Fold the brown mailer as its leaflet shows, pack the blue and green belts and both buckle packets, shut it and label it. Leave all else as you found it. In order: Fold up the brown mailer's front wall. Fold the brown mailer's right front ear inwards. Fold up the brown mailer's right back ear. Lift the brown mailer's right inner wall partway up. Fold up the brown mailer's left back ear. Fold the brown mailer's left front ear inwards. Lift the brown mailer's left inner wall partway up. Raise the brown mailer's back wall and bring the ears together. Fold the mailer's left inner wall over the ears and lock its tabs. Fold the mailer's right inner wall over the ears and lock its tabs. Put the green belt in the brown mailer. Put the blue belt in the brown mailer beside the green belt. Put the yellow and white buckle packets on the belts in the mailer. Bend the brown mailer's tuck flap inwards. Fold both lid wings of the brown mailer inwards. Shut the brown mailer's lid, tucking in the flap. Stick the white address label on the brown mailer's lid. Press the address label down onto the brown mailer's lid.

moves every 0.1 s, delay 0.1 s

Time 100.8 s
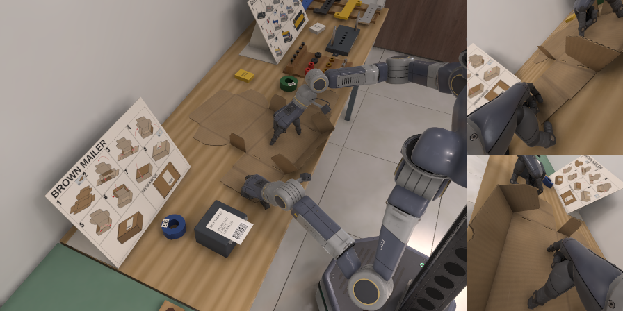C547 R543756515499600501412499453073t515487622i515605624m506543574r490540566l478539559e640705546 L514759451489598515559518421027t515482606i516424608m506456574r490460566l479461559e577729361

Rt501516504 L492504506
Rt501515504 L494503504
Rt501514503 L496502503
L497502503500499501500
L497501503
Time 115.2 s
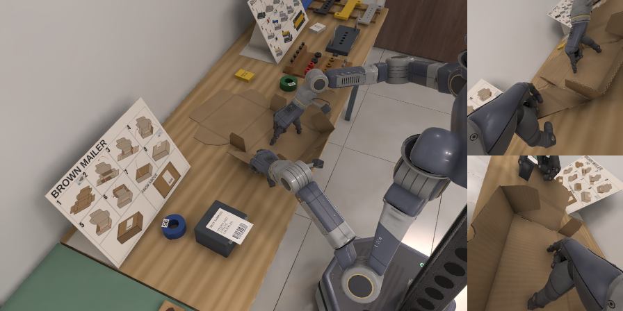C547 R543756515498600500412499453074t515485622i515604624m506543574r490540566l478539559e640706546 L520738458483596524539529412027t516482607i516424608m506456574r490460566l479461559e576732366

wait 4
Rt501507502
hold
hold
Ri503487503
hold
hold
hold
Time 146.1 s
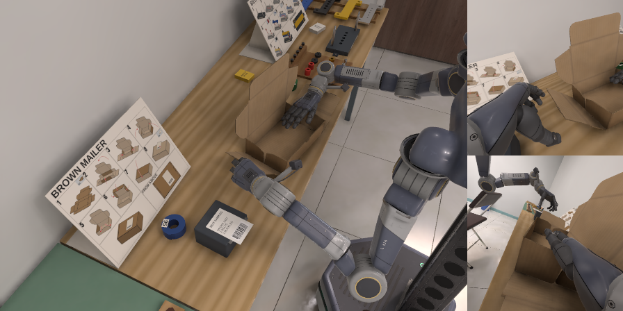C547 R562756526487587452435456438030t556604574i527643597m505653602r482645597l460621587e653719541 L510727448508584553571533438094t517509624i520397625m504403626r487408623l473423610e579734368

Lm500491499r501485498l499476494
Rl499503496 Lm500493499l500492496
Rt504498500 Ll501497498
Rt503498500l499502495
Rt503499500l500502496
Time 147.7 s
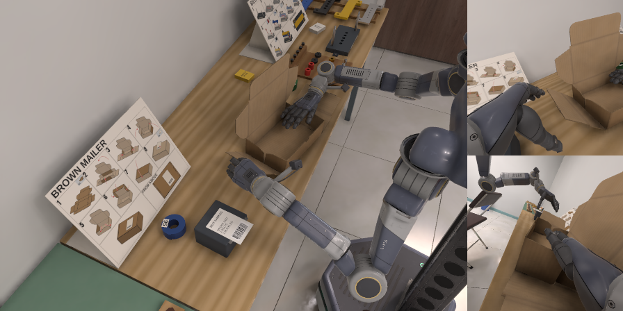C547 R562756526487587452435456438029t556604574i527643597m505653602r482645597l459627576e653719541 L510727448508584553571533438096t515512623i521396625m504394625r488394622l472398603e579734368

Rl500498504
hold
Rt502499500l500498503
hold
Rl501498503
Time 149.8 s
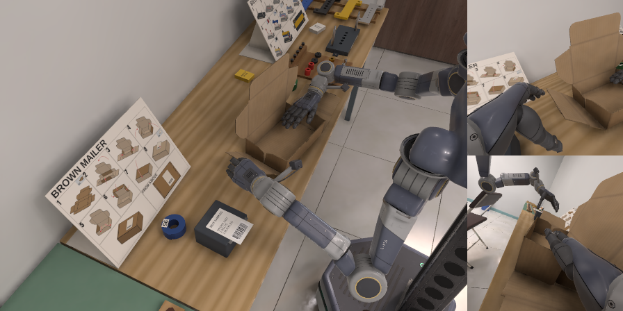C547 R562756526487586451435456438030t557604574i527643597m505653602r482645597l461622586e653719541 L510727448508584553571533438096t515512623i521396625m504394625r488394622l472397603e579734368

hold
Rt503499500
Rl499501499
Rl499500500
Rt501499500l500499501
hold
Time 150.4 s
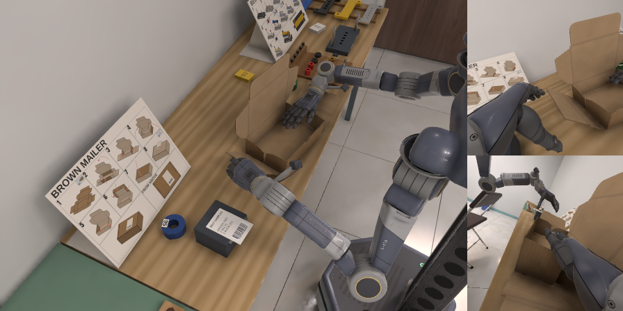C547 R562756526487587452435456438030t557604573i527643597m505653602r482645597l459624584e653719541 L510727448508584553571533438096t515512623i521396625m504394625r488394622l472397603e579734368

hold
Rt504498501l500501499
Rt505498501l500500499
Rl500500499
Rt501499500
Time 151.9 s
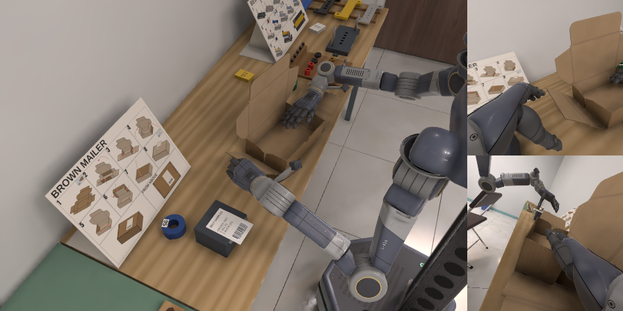C547 R562756526487586452435456438029t554604574i527643597m505653602r482645597l460623586e653719541 L510730449509584553571532437090t515505624i521402627m504398625r488398622l472402605e579734369

Rt506497501 L497529505t500495500m500505500r500505500l500505502
Rt508497501 L501525507500501500500t500496500i500496498m500505500r500505500l500505502
Rt503499501l500501500 L506511513501502502500t500496500i500496498m500505500r500505500l500506502e506505505
Rt504498500l500501500 L510497518502505506500t500495500i500491498m500505500r500505500l499505501
Rt499500500 L510487518502510510500m500505500r500505500l499503500
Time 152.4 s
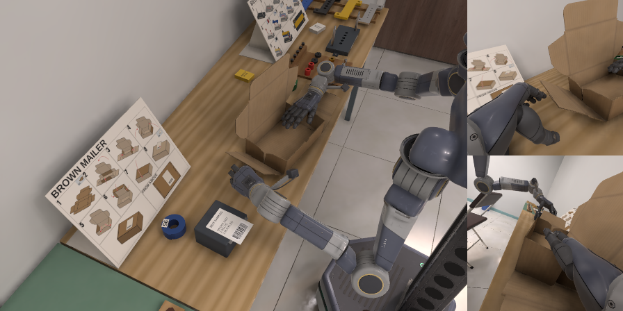C547 R562756526487587452435456438030t557603574i527643597m505653602r482645597l460624584e653719541 L511739454508584554566536434078t515497625i520404627m504405625r488405622l473414610e583738373

Rl499500500 L509484517502515513500t500496500m500505500r500505500l499500499
Rl500499500 L508485517503519515500t500496500m500505500r500505500l499498498
Rt501500500 L508488518503521515500t500496500m500505500r500505500
Rt501500500 L510491520502522514500t500496500m500505500r500505500
Rt499500500l500500501 L512494524501523513500t500496500m500505500r500505500l500502499
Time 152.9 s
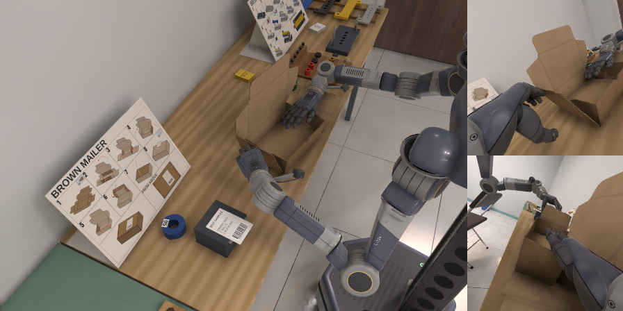C547 R562756526487587452435456438029t555605574i527643597m505653602r482645597l460623585e653719541 L516732464505583555527552419071t515492625i520398625m504412625r488413621l472415609e574734372

Rt500499500l500499501 L517495532501524511500m500505500r500505500l500506500
Rl500499501 L521497536499524509500t500497500m500505500r500505500l500506500e466484511
Rt501500500l500500499 L518502533496524508500t500497500m500505500r500505500l500506500e463479514
Rl499500500 L513507527493525508500t500497500m500505500r500505500l500506500e461476519
Rt501500500l500499501 L508511522490524508500t500497500m500505500r500505500l500506500e461473524
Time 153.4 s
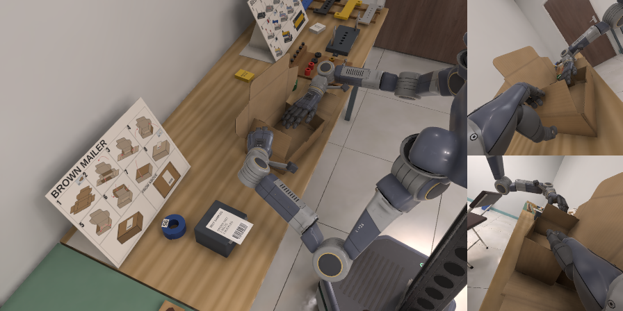C547 R562756526487587452435456438028t551606573i527643597m505653602r482645597l460623585e653719541 L524731479514586549483550415064t515487625i520399626m504419625r488419621l472423609e559726377

Rt500499500 L504514518488522508500t500497500m500505500r500505500l500506500e464471527
Rt501499501 L502515515488519507500t500497500m500505500r500505500l500506500
Rt504498501l500499501 L501516512489516506500t500497500m500505500r500505500l500505500
Rt504498501 L499515507489511507500t500496500m500504501r500505500l500505500
L497513504488507508500m500504501r500505500l500505500
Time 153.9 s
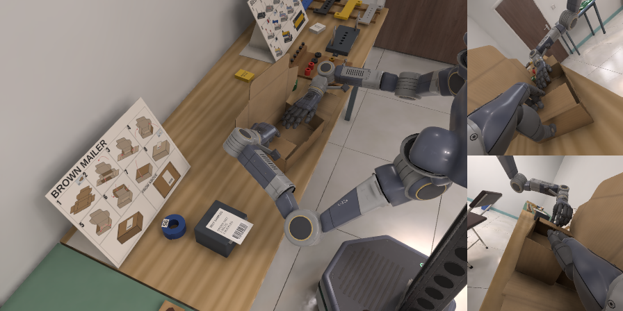C547 R562756526487587452435456438028t550606574i527643597m505653602r482645597l460621586e653719541 L526740487514597522445526421055t515483625i520398625m504428625r488428622l472432609e540711393

Rl500500501 L496513503488504508500t500496500m500504501r500505500l500505500
L497513502489502508500t500496500m499499500r500505500l500505500
Rt503499500l500501500 L497514500490500507500t500496500r500505500l501505500
Rl500501499 L497513499492499506500t500496500r500505500l501505500
Rt502499500 L497513497495499504500t500496500r499500500l500505500
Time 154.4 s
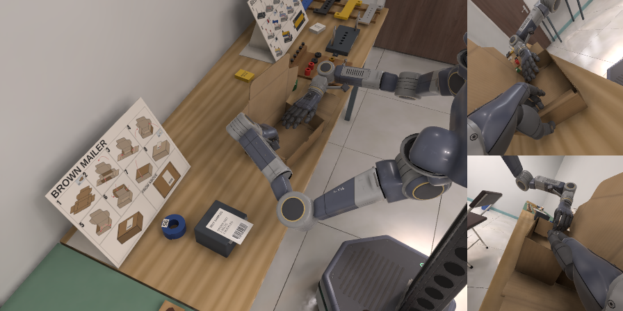C547 R562756526487587452435456438028t548606574i527643597m505653602r482645597l460622586e653719541 L524745487503600504439505421050t515478625i521398625m504428625r488433622l472440609e537706399

R504514495499500500500l501498502 L496511496497499502500t500496500r500499500l500499500
Rl500502498 L496509496t500495500l500499500
L496507496t500496500
Rt505498501l499503495 Lt500496500
R504514495t504499501l499502497 Lt500496500l500501500
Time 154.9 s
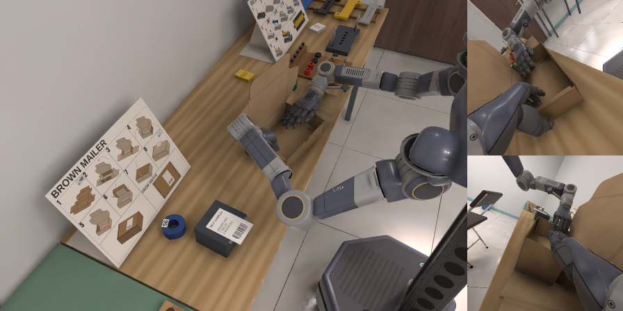C547 R562756526487587452435456438027t547606574i527643597m505653602r482645597l461623585e653719541 L523749486499600501438500421043t515471625i521398625m504428625r488432622l473437609e537706400

Rt505499501 Lt500496500
Rt503499500 Lt500496500
Rl499502496 Lt499496500
Rt502499500l499502496 Lt499496500
Rl499501496 Lt500500499i500499500r500491500l499491501
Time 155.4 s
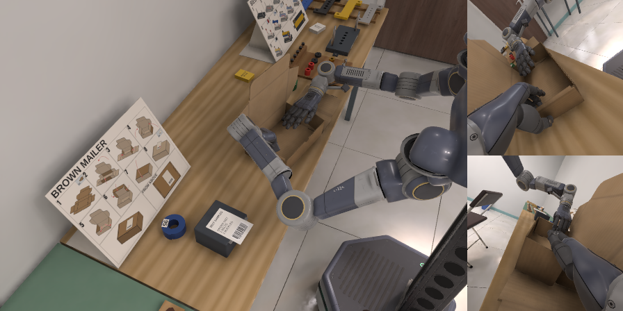C547 R562756526486587452435456438027t548606574i527643597m505653602r482645597l460623586e653719541 L523749486499600501438500421038t515466625i521398625m504428625r488432622l473437610e537706399

Rt503499500l499501496 Lt501490496i500504501m501503499r500486500l500479500
Rl500499499 L497501500t503477490i500513503m501507498
Rl500499499 L497498501t504466482i500521503m501512496
Rl500500499 L499496501t504467482i500519502m500513496l500498499e497495500
L501496502t503471484i500512501m500515496r500502500
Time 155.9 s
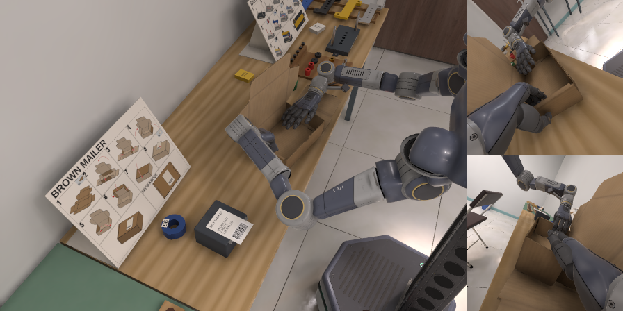C547 R562756526487587452435456438027t548606574i527643597m505653602r482645597l460623583e653719541 L521749485500600500439500421022t516458622i520417629m505425625r488418622l473416610e536705399

Rl500501500 Lt503474485m500518495r500503499
Lt503474486
Lr500498500l500499500
Rt502499501
Rl500499501 Li500501500
Lr500502500l500501500
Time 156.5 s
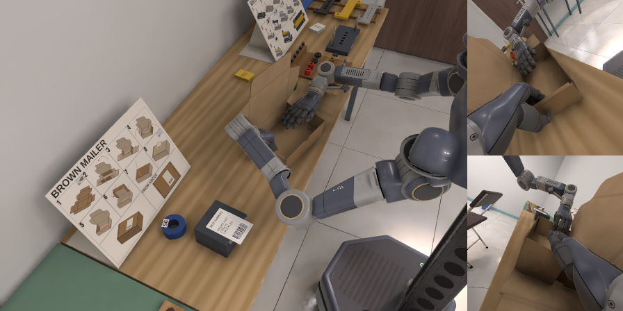C547 R562756526487587452436456438027t548606574i527643597m505653602r482645597l460623583e653720541 L521748486500600500439500421019t516458622i520422629m505425625r488418622l473416609e536704399

Rl500499502 Lr500504500
Rt503499500l500499502 L502500502
Rl500499502 L502502502r500498500
Rl500499502 L502504502l500499500
Rl500499502 Li500502500m500519494
Rl500499502
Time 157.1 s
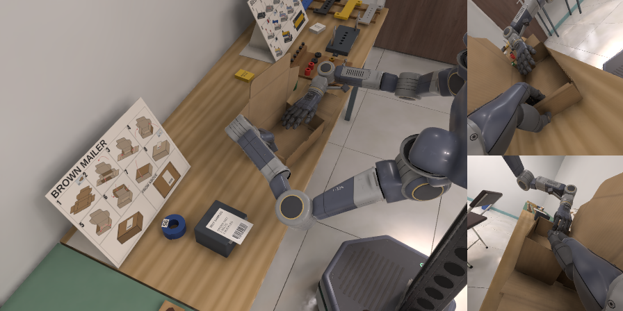C547 R562756526487587452435456438027t548606574i527643597m505653602r482645597l460623585e653720541 L521749485500600500439500421020t516458622i520422629m504425625r488419622l473417609e537705399

L502500503i500501500r500503500l500501500
hold
Rl500501500 L501499502t505469481i500504499m500520493
L500498501t505467480i500506500m500521493r500497500l499500500
L499497499t505466480i500507500m500524493r500507499l499502500
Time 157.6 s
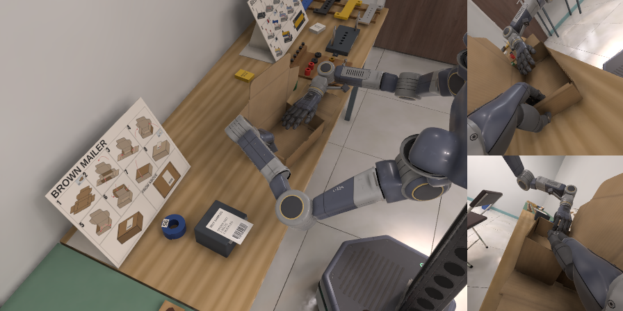C547 R562756526487587452435456438027t548606574i527643597m505653602r482645597l460623586e653719541 L521749485500600501439500421019t516457622i520423629m504425625r488421622l473417609e536705399

Rl500501499 L499496498t506457477i500515494m501532490r500507499
L498496498t505457478i500516494m501534490l500503500
L498497498t506456476i500517493m501536488r500506499l500503500
Rl500499501 Lt505458475i500510497m500532488r500505499
Lt506460475i500507498m502530487r500505500l500503500
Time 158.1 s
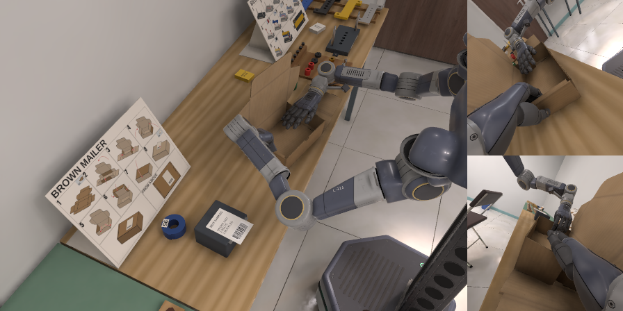C547 R562756526486587452436456438028t549606574i527643597m505653602r482645597l460624584e653720541 L520748484500600500439500421003t515450623i521431625m503432627r488428620l472421609e536704399

hold
Rl499500499 Lt506460474i500508498m500531486r500505500l500503500
Lt506459473r500505499l500503500
Rl499499500
Rl500499501 Lm500531485r500506499l500503500
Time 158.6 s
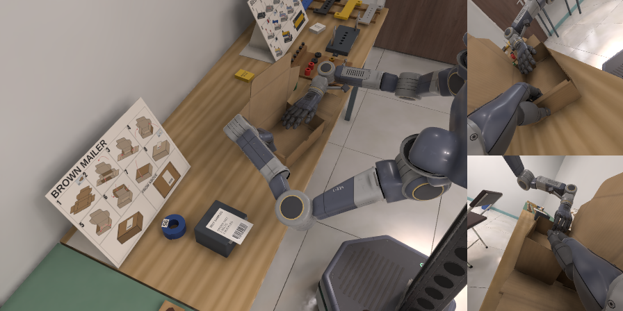C547 R562756526486587452436456438028t549606574i527643597m505653602r482645597l460623584e653720541 L520748484500600500439500421003t516450624i521431625m506432628r488430621l473425609e536704399

hold
Rl501499502
Li499507498m502531484l500503500
hold
R504510496l500501500 L500500501t506461475i500504499m502530485
R504498496e504500501 L500501501t505464478i500502499l500502500
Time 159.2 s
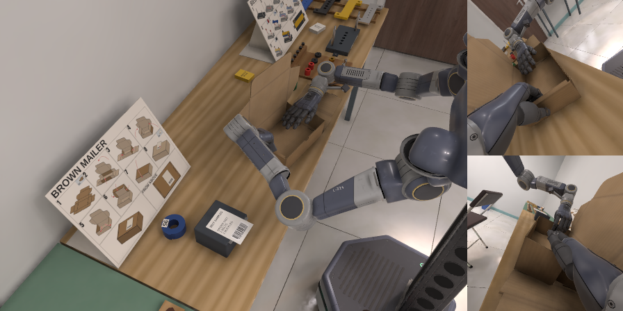C547 R562756526487587452436456438028t549606574i527643597m505653602r482645597l461622586e653720541 L520748484500600500438500421003t515450624i520431625m504432628r487430621l473429609e536704399

R503485493500503499500l499501499e510499503 L500503500t504466481i500501500
R501471487503512499500l500499501e523503501 L500503499t503468482i500499500m500529486l500502500
R500463482505519498500t502500500l500500499 L500502498t501470483i500501500l500502500
R500466478507524497500t503499500l500500499 L501501498t497474485i500505499m500524488r500502500
R499472476509526496500t504499500l500501499 Lt493476486i502508499m500521489
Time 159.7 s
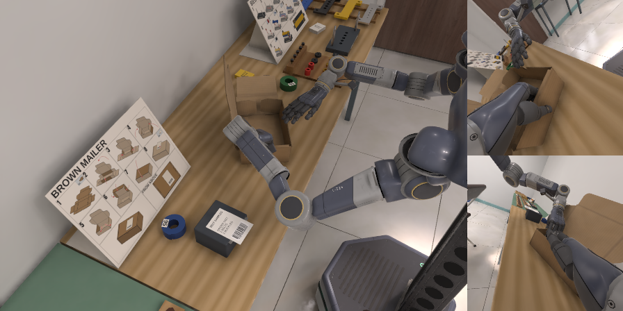C547 R562743519480591464419464453029t553605574i527643597m505653602r482645597l460622585e666721541 L520749484500600500439500421000t523446623i519425625m504438626r488436620l473432609e537705398

R498475475509527496500 Lt492476487r500500501
R498476475508526496500 Lt492477487r500498501l500499500
R498477475508525496500 Lt491477487i502509499m505516491r501495501
R496478471508526496500
R492477465509528496500 Lt489477487i502508499m505517491
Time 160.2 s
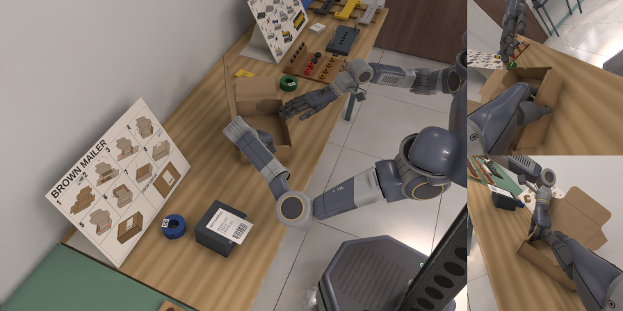C547 R560730506477597490403477493029t556604574i527643597m505653602r482645597l460623585e662717544 L520749484500600500439500421000t522447623i519425625m500441625r487434621l473431609e537705398

R488478460508527496500e424483496 Lm505517490r501501500l500501500
R484486454504519499500e425481487 Lt488477487m505518490r501503499
R483494454502511500500e438488478
R487498463501507500500e456493477 Lt486477487r501501500
R491499475e473495483 Lt481476486i501505500m499518490l500499500
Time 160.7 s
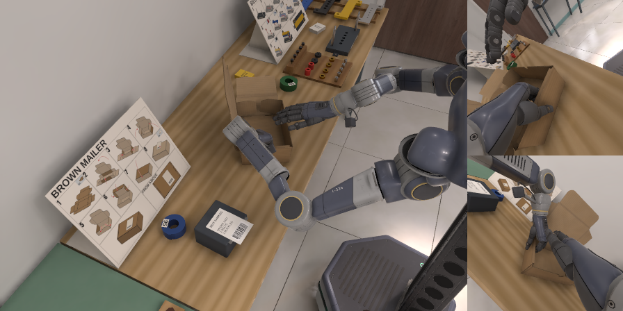C547 R552724484480598505405479522029t556604574i527643597m505653602r482645597l460623585e627710536 L520749485500600501439501421000t527447623i521427625m507440625r488436621l473432609e537705398

R496500488500501500500
R500500497
hold
Li501504499r500499500l500501500
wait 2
R502500500
R502500501 Lr500501500
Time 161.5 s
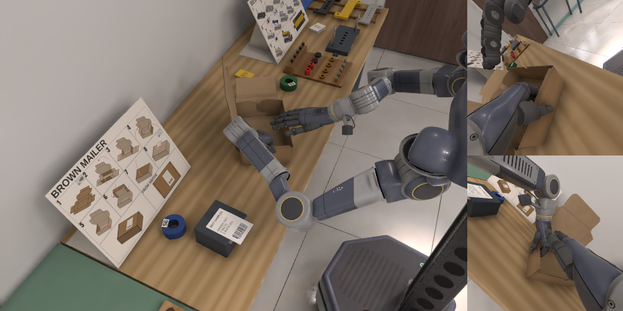C547 R551724481480598505405479523029t556604574i527643597m505653602r482645597l460623585e624709534 L520749484500600501439501421000t526447623i522426625m507440625r488434621l473432609e537705398

hold
hold
hold
Rt506496502i499498503m500499501 Lr500499500
Rt521476515i497488513m500491509r501497504l500499501
Rt519446534i496476521m500479517r502488512l502496505
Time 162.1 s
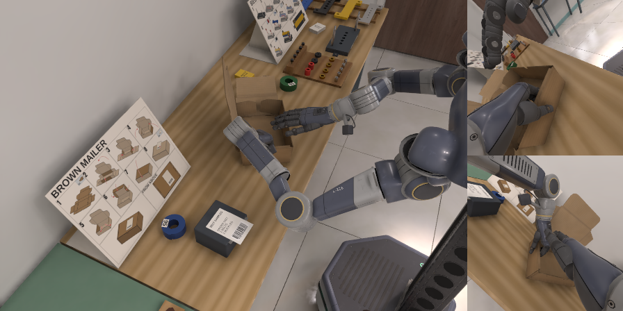C547 R551724481480598505405479523032t563599577i526641600m505651604r482644598l460623585e625709534 L520749484500600501439501421000t526447623i522426625m507440625r488434621l473432609e537705398

Rt493420546i495467523m499465520r504479517l506491510
Rt447408537i497476515m499464515r504474517l510485514 Li501505500r500501500
Rt445436519i498484507m500477507r503476512l509488510
Rt462461502m500487502r502482507
Rt487484497l502495503
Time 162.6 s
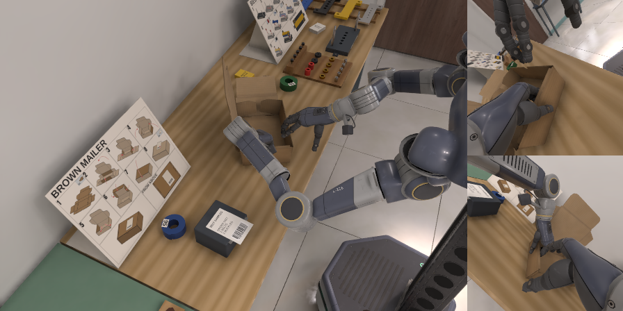C547 R551724481480598505405479523096t524495625i521604625m504609625r487611620l471606601e625709534 L520749484500600501439501421000t526447623i522426626m507440625r488435621l473432609e537705398

Rt492493498m500497500 Lt483477487i500505499m498517491r500499500
Rt494498499r500499501 L502500500499496500500t492490496i500502500m499508497
L502500501499490500500t500501500i501500500m501500500
L502500501500487500500t501502500i501498500m501498500r500499500l500498500
L503500501500486500500t499502500i501496500m501497500r500497500l500496500
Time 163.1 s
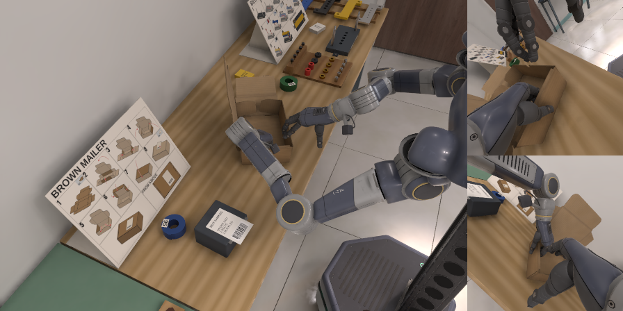C547 R551724481480598505405479523096t515488623i521601626m504606625r488607622l472601604e625709534 L520749485500600500449500414003t527449623i523425626m506438626r488434621l473432609e538707395

L504500501500486500500t499503499i500495500m501496500r500496500l500495500
L503500501500486500500t496512500i499498500m500496500e503503491
L503500501500486500500t491520500i499502499m499497499r499500500l500501500
L502499501500486500500t489519501i499506500m498498500r500503500l499504500
L503499501501486500500t492509501i499507500m498502500r500505500l499506500
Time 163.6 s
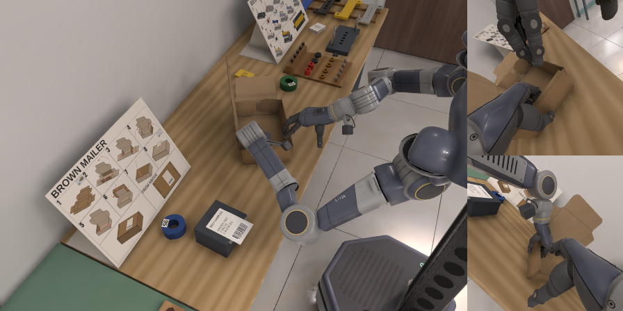C547 R551724481480598505405479523096t515488623i521601626m504606625r488607622l472601604e625709534 L521750485500600500472500404021t521464623i522423625m506433625r487431621l473428609e539709391

L503499501501486500500i499508500m499504500r500506500l500506500
L503499501500487500500i500507500l500504500
L502499501500487500500i500507500e501501496
L503500501500486500500i500506500
L503499501500486500500
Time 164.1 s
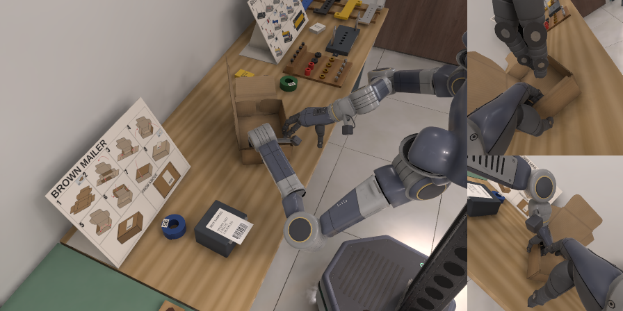C547 R551724481480598505405479523096t515488623i521601626m504606625r488607622l472601604e625709534 L522750486500600500501500400018t515469624i521435626m505437625r487437621l473435609e542711387

L503499501500490500500m499501500
hold
hold
hold
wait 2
L502498499
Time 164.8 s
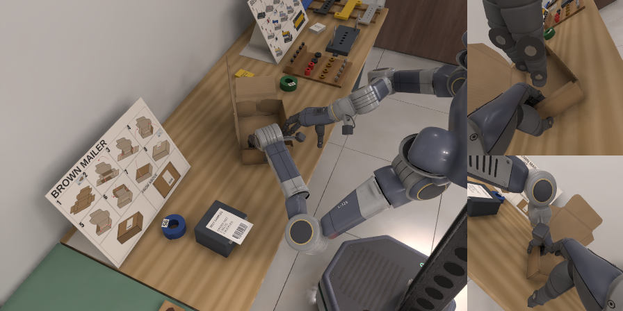C547 R551724481480598505405479523096t515488623i521601626m504606625r488607622l472601604e624709534 L523750486500600500509500400017t515469624i521437626m504438625r487437621l472435609e543712386

hold
L502499499
hold
hold
hold
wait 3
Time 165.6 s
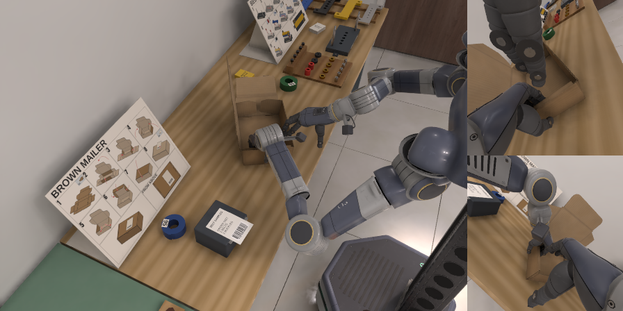C547 R551724481480598505405479523096t515488623i521602626m504606625r488607622l472603603e624709534 L523749486500600500509500400017t515469624i521437626m504438625r487437621l472435609e543712386

hold
hold
hold
hold
hold
hold
hold
hold
hold
hold
hold
Rl500502499
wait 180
L502499501i500502500m500502500r500501500l500502500
L504499501500499500500t500496500i500506500m500505500r500504500l500505500
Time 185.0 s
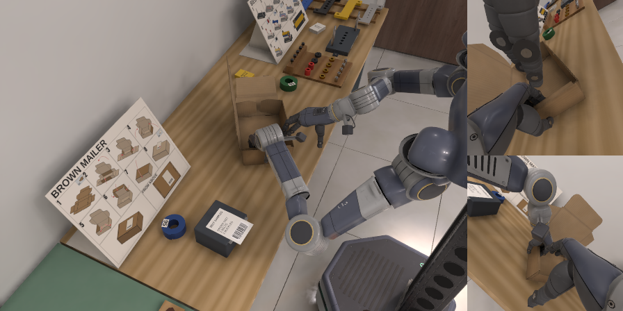C547 R551724481480598505405479523096t515488623i521604625m504606625r488607622l472604602e624709534 L523749486500600500509500400017t515469624i521437626m504438625r487437621l472435609e543712386

Lr500504500l500505500
Li500506500m500505500r500504500l500505500
Lt500496501i500506500m500499500r500504500l500505500
Lt499500500i500502500m500501500r500506500l500507500
Lt500493498i500504498m501502499r500507500
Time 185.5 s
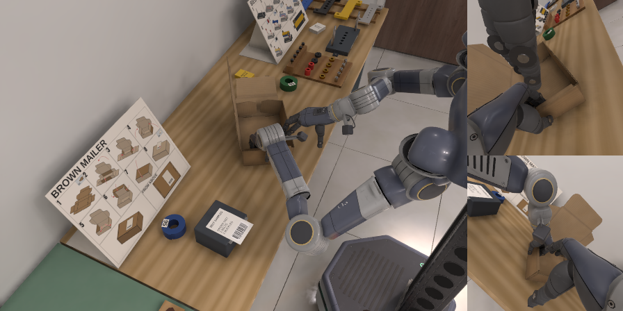C547 R551724481480598505405479523096t515488623i521604625m504606625r488607622l472604602e624709534 L524749486500600500510500401008t515466625i521444626m504442626r487443622l472443609e543713386

L501500500500501500500t501486494i499507496m501505498r500502499l500501500
L501500500500504500500t502480492i499508496m501505498r501502499l501501499
L500499499500508500500r501503499
L500499499500510500500t501482494i500510497m500504499r501502499
L500499500500511500500t501483494i500511496r500502499
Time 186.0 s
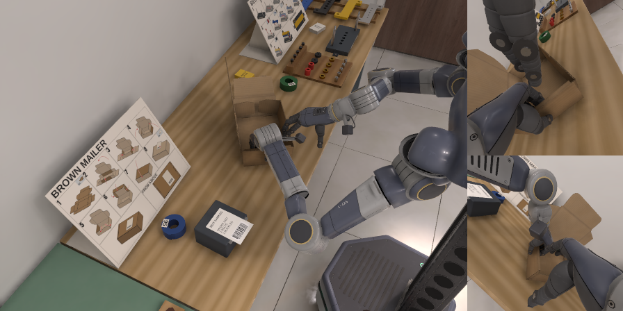C547 R551724481480598505405479523096t515488623i521604625m504606625r488607622l472604602e624709534 L524749486500600500500500400005t516464624i521444625m505445625r488446622l473446609e542712387

L501499500500511500500m500504498
L501499500500510501500
L501499500500510501500
L501499500500511500500e495493506
L500499499500511500500
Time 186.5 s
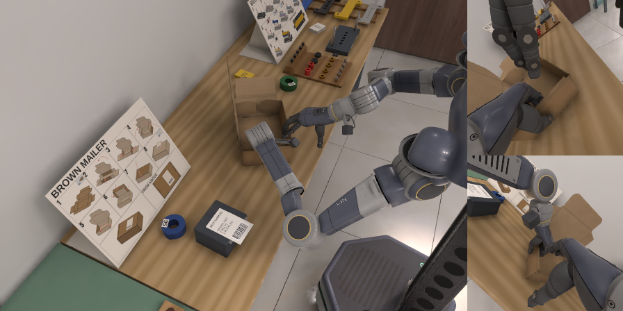C547 R551724481480598505405479523096t515488623i521604625m504606625r488607622l472604602e624709534 L524749486500600501481501402004t518464624i521443626m504446624r488447621l473446609e541711389

L500499499499511500500t498483494
L501499500499511500500
L501499500500510500500
L500499500500510500500
L501499500500511500500
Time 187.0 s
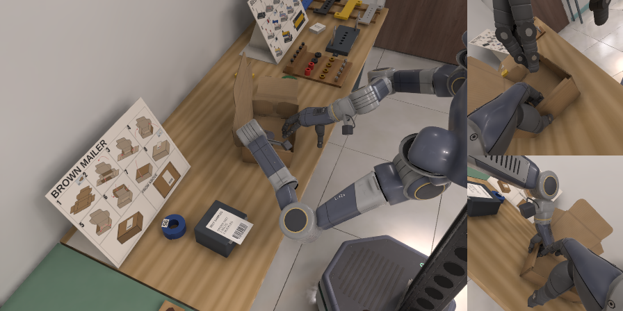C547 R551724481480598505405479523096t515488623i521604625m504606625r488607622l472604602e625709534 L523749486500600500460500408004t517463624i521443626m504445624r488447621l473446609e539708393

L501500499500511501500
L501500499500511501500
L500499500500510500500t497484493m500502499
L500499500499509500500
L501499500499506500500
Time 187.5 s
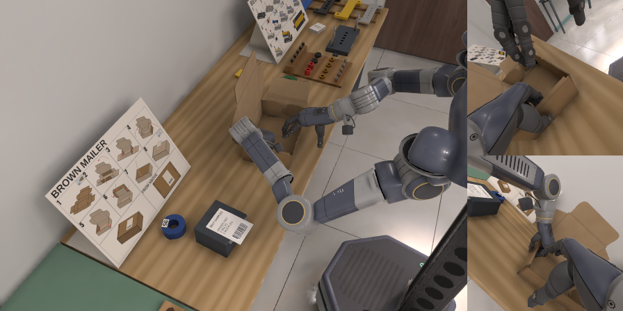C547 R551724481480598505405479523096t515488623i521604625m504606625r488607622l472604602e625709534 L523749486500600500443500418004t517464624i521443626m504446624r488447621l473446609e537706397

hold
hold
hold
hold
hold
